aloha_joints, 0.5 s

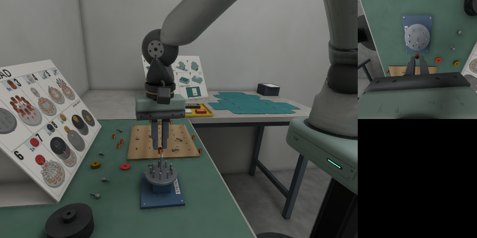R joints -26 40 -30 101 26 46 66, 565 32 900, 0 0 -100, 99 12 0, 11. Torso joints 530. Base. Camera 588 476 1133, -14 -93 -35, -99 14 4
[-0.451, 0.701, -0.524, 1.765, 0.460, 0.804, 1.153, 0.10, 0.530, 0.000, 0.000, 0.000]

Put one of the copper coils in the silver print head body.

[-0.459, 0.714, -0.507, 1.757, 0.462, 0.794, 1.144, 0.07, 0.530, 0.000, 0.000, 0.000]
